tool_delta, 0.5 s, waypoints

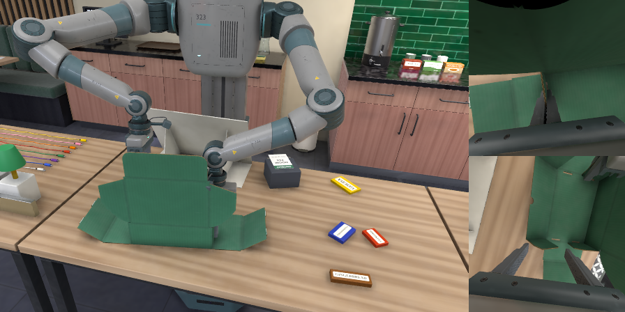R -282 607 909, -1 99 -14, -4 -14 -99, 94. L -39 707 776, -1 98 -18, -100 0 4, 2. Base. Camera 724, 2 48 87, 100 -4 0

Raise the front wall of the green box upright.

R499545516500500500500 L497499509500500501498 B500500500
